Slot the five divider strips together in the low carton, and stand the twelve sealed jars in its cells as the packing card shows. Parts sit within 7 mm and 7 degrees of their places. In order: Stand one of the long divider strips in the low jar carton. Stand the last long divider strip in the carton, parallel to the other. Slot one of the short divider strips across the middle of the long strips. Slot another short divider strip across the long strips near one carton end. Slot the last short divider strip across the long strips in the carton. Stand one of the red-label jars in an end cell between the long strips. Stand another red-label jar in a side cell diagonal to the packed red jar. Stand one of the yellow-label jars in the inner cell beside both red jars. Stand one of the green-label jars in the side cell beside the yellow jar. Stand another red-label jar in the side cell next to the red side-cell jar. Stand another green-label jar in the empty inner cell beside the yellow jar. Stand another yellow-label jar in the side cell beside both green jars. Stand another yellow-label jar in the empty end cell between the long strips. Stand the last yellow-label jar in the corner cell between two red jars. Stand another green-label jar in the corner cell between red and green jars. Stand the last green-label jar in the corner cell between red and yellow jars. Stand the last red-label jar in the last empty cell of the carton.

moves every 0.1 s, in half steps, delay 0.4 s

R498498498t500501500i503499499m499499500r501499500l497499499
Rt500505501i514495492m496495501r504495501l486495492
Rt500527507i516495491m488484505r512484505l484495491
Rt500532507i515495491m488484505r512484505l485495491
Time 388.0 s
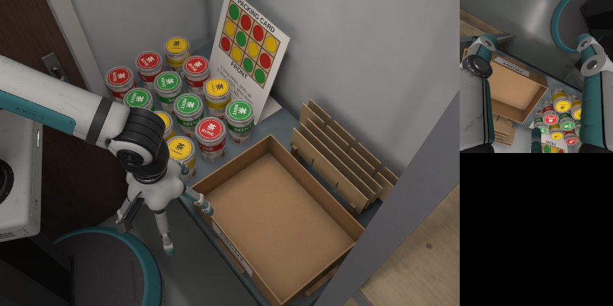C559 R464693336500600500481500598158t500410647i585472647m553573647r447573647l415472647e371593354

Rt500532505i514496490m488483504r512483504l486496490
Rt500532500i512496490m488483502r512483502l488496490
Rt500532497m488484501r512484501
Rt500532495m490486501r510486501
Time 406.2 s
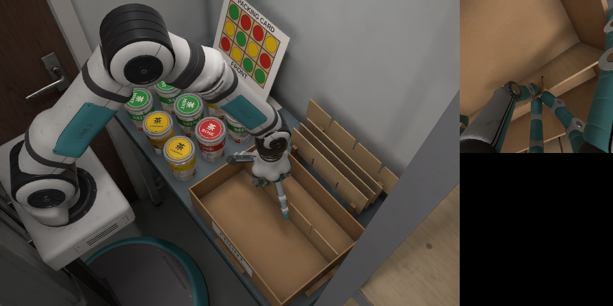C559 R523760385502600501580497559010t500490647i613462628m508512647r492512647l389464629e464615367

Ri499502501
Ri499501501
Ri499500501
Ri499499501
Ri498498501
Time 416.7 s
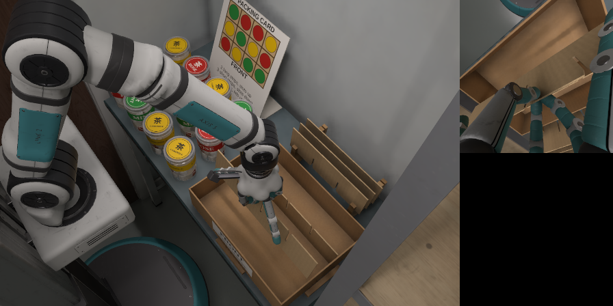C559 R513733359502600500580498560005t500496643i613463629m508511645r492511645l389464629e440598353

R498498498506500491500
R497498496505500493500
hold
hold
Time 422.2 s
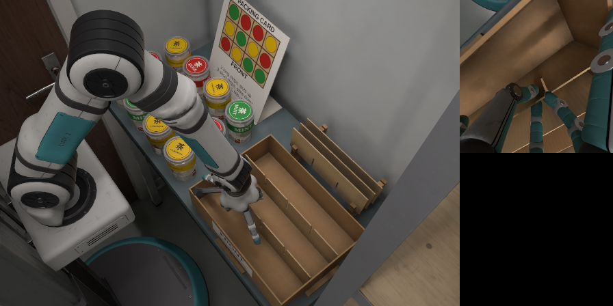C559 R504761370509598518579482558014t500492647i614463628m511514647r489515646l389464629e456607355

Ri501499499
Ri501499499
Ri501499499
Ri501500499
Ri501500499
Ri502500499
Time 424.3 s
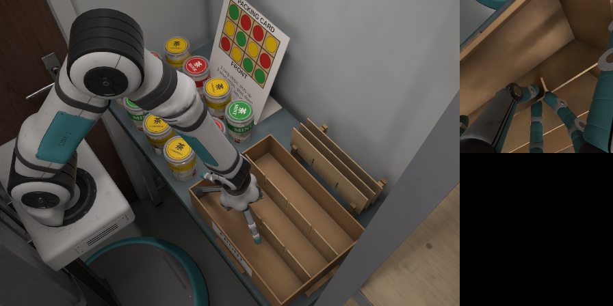C559 R504762371510598517579482558014t500492647i618462624m511514647r489515646l389464629e456607355

R501498496500500498500i498500501
Ri498499501
Ri498499501
Ri498499501
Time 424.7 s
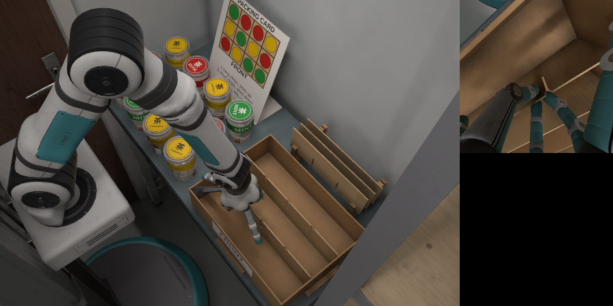C559 R505762370511598516579482559014t500492647i617462624m511514647r489515646l389464629e456607356

Ri498499501
hold
hold
hold
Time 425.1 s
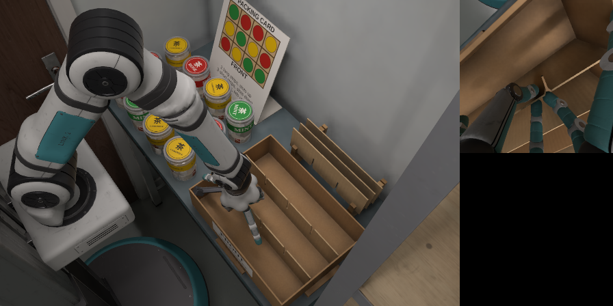C559 R505761370510598516579482559014t500492647i615463626m511514647r489515646l389464629e456607355

Ri498500501
hold
hold
Ri499501501
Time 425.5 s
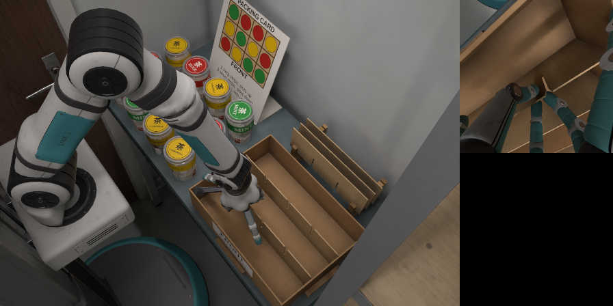C559 R505761370510598516579482558014t500492647i614462627m511514647r489515646l389464629e456607355

Ri499501501
hold
hold
Ri498499501
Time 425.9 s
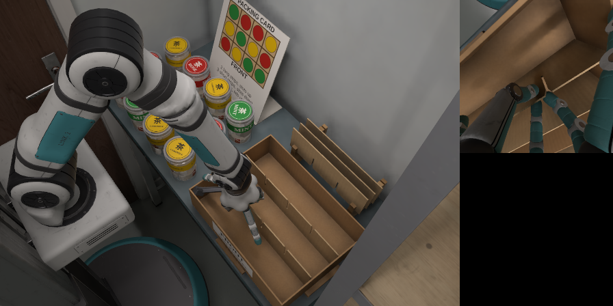C559 R505761370510598516579482558014t500492647i614463628m511514647r489515646l389464629e456607355

R502500500500500498500
Ri498498501
R502502500500500498500
Ri498499502
Ri498500502
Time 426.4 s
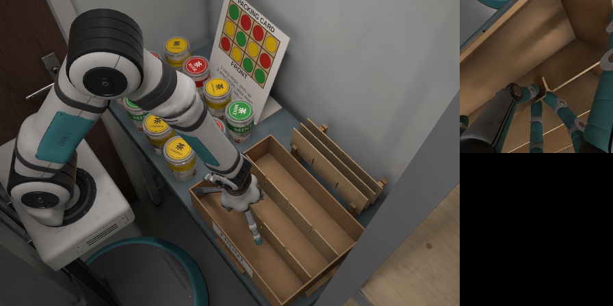C559 R505761370510598516579482559014t500492647i614463627m511514647r489515646l389464629e456607355

R500500498i499501502
Ri500502500
Ri501502500
Ri502502499
hold
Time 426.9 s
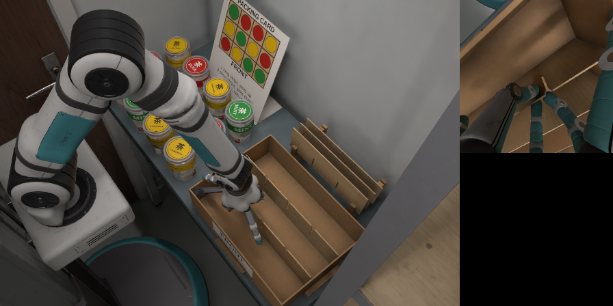C559 R505762370510598517579482558014t500492647i615461626m511514647r489515646l389464629e456608355

Ri501500499
Ri501498499
Rt500498500i501497499m501502500r499502501
R498498498500500500500
Rt500498500i500498499
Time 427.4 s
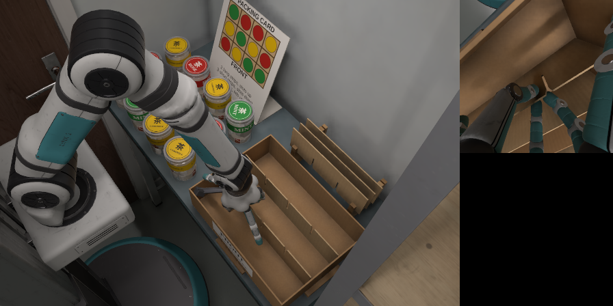C559 R505762370510598517579482559014t500492647i617464625m511514647r489515646l389464629e456608355

R500498498t500498500i499499501
Rt500497500i499501501
Rt500498500
Ri501501500
Ri499502501
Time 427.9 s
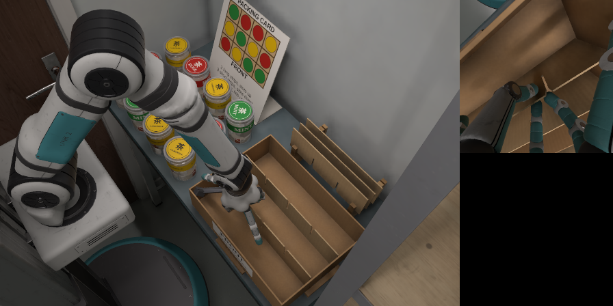C559 R505762370510598516579482559017t500490647i617461624m512516647r489516647l389464629e456608355

hold
Ri499501501
Ri499500501
Ri498499501
Ri498499501
Ri498498501
Ri498499501
R500500500i498499502
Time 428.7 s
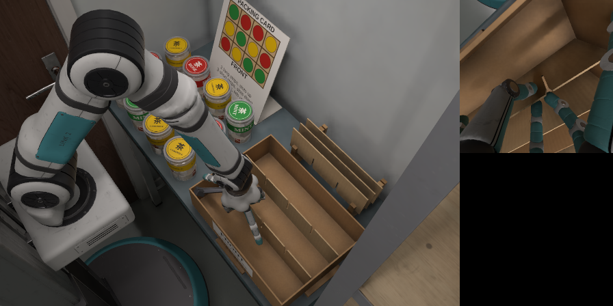C559 R505761370510598517579482559019t500488647i615463626m512516647r488517647l389464629e456607355

R502496500i498500502
R502490502i498501502
R500480500i500502500
R498468500
R498448498i500501500
R504434501i498500501
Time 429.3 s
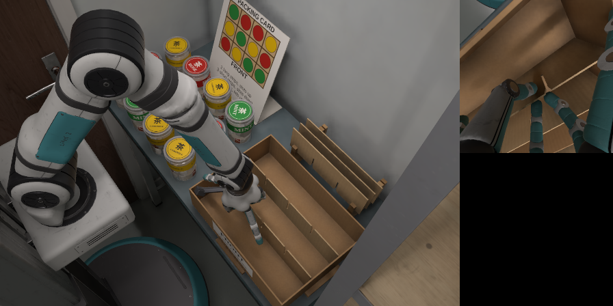C559 R506761370510598517579482558019t500488647i614462627m512516647r488517647l389464629e456607355

R518426509498500500500
R540430519
R566446528496500503500
R584464537495500505500
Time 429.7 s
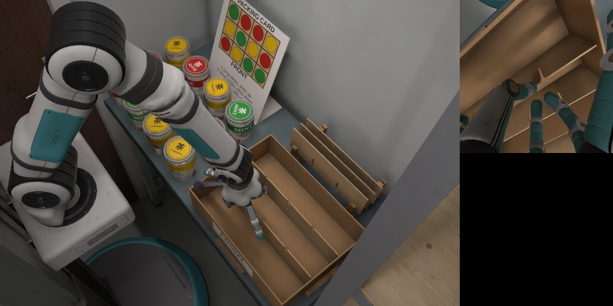C559 R506753370510598516579482559019t500488647i613464628m512516647r488517647l389464629e450604355

R593474541494500503500
R594474543496500503500
R594474543496500503500
R593474541494500503500
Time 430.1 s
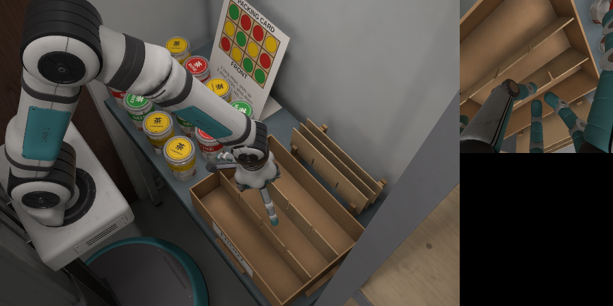C559 R516740375509599514579484559019t500488647i610464630m512516647r488517647l389464629e444600355

R595480539494500501500
R597488536494500503500
R600502532493500503500
R597510528493500503500
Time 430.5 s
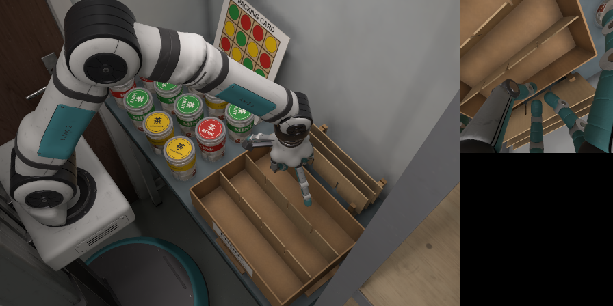C559 R536734385506599510580489559019t500488647i610464630m512516647r488517647l389464629e454607360

R586514522493500503500
R572512517493500503500
R551508511
R530504506498500498500
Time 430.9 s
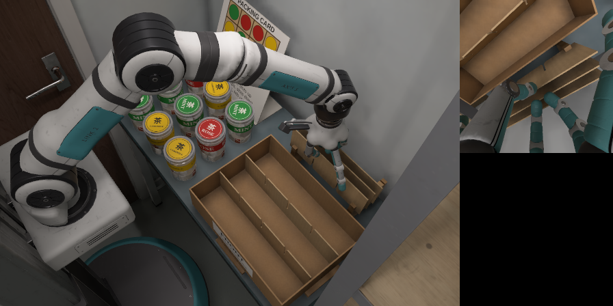C559 R557734393503600504580495560019t500488647i610464630m512516647r488517647l389464629e468619366

R513500502
hold
R498498498
hold
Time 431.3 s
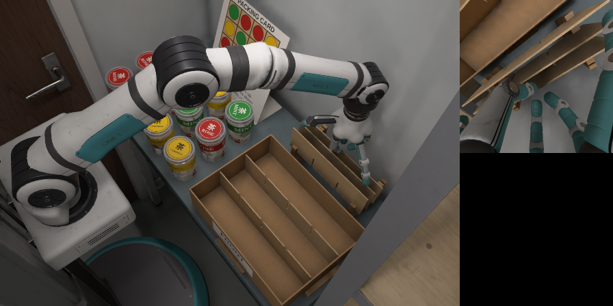C559 R571736396500600500580500560019t500488647i610464630m512516647r488517647l389464629e479634370

R498500498
R498510498500502502500
R495518497
R498522498
R498520498
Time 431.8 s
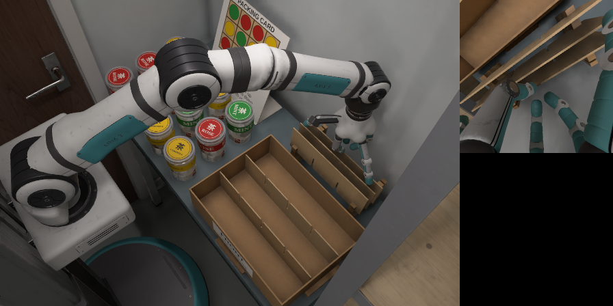C559 R572736397501600500580500560019t500488647i610464630m512516647r488517647l389464629e480636371

R498516498
R498510498
R498504498
hold
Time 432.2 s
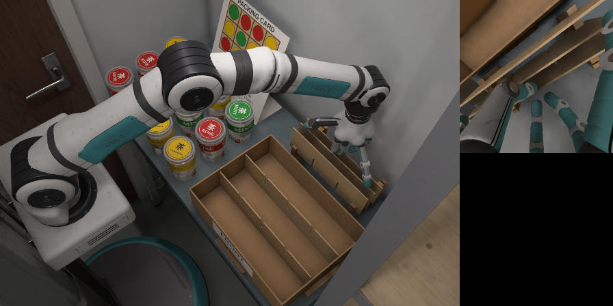C559 R572740396500600500580500559019t500488647i610464630m512516647r488517647l389464629e481638371

hold
Rt500508497m498498500r501497500
Rt500509496m496495497r503495498
Rt500509496m496495497
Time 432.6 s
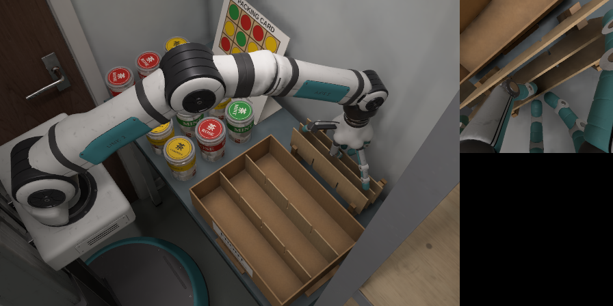C559 R572743396500600500580500559019t500488647i610464630m512516647r488517647l389464629e482639371

Rt500509495m496495497r504495497
Rt500509495m497496498r503495498
Rm497495498r504495497
Rt500508495m498495497
hold
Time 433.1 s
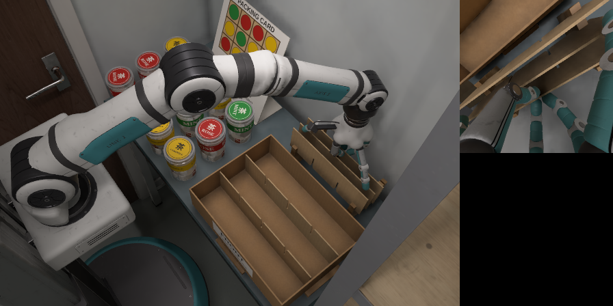C559 R572743396500600500580500559008t500495644i610464630m509513645r490513646l389464629e482639371

Rr502495497
R498498500
hold
hold
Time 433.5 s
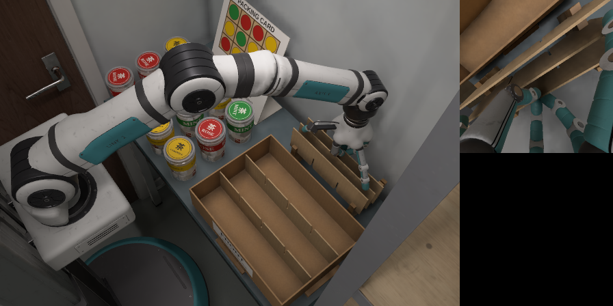C559 R572743396500600500580500559005t500497643i610464630m508512645r492512645l389464629e482639371

R496482499
R495462497
R495434495
R495416497
R498402498
R498402498
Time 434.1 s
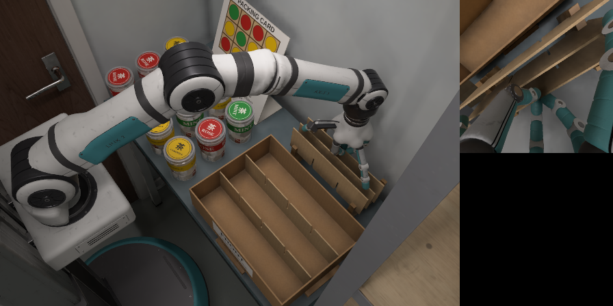C559 R572741396500600500580500559005t500497643i610464630m508512645r492512645l389464629e481638371

R493414493500496500500
R484432489502492500500
R467462476502482500500
R452486464500472502500
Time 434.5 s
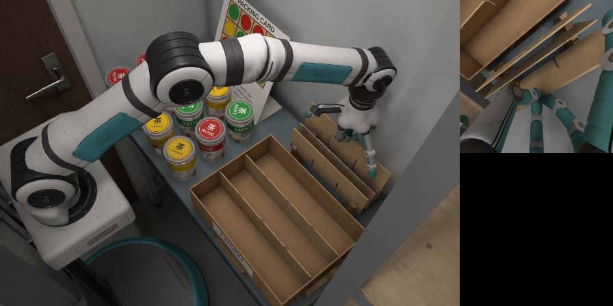C559 R571723396500600500580500559005t500497643i610464630m508512645r492512645l389464629e477631370

R441498456500466502500
R436498455500462500500
R434498452500462500500
R434498452500462502500
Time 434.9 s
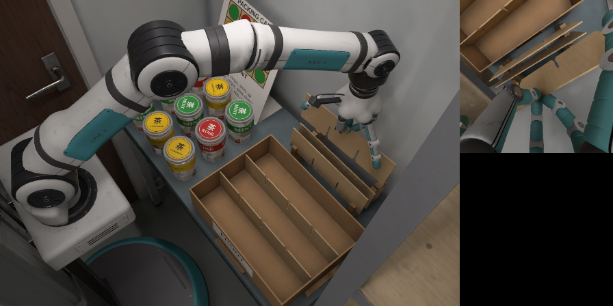C559 R567711392500600501574499567005t500498643i610464630m508512645r492512645l389464629e472623367

R436498453500462502500
R436498453500462502500
R439502457500462500500
R445506460502462500500
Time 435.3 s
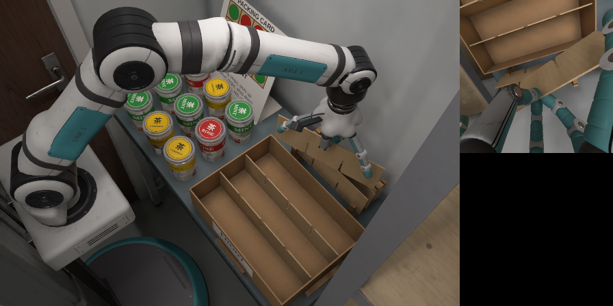C559 R554711382500600501553499585005t500498643i610464630m508512645r492512645l389464629e462613362

R457514469502462502500
R469520477500462502500
R478526482500462500500
R481530485500462500500
